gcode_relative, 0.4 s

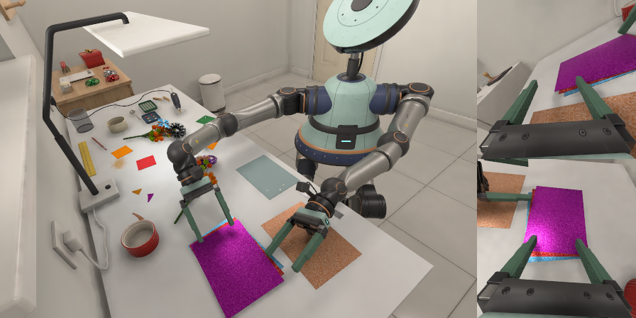R 645 -398 771, 54 47 -69, 65 -76 -1, 80. L 709 -218 779, 82 -54 -17, -56 -71 -42, 80. Camera 1023 -199 1319, -76 -22 -61, -19 98 -11

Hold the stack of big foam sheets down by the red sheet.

T1 G91 G1 X0.1 Y0.0 Z-2.9
T2 G91 G1 X-0.3 Y-0.4 Z-0.8 A0.2 B-0.2 C0.1 S80.0
